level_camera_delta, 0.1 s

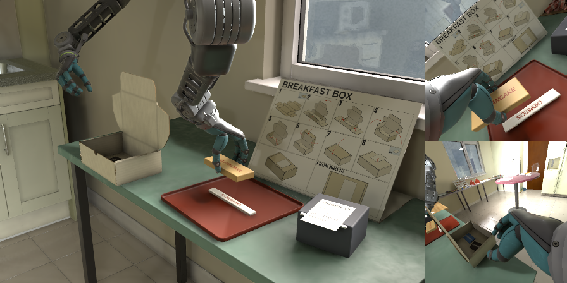R -433 325 1445, 63 72 -30, -42 -1 -91, 37, tips 15 21 125, 24 72 125, 6 72 125, -10 40 66. L 43 444 1072, 0 100 2, -84 1 -54, 54, tips 15 -12 124, 21 -81 126, 4 -81 125, -12 -81 122. Base. Camera 1330, 0 33 94, 100 0 0

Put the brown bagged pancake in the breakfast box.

R500500500500500500499t500500500i500500500m500500500r500500500 L450492503500496500485t500491499i500504500m500502500r499501500 B500500500
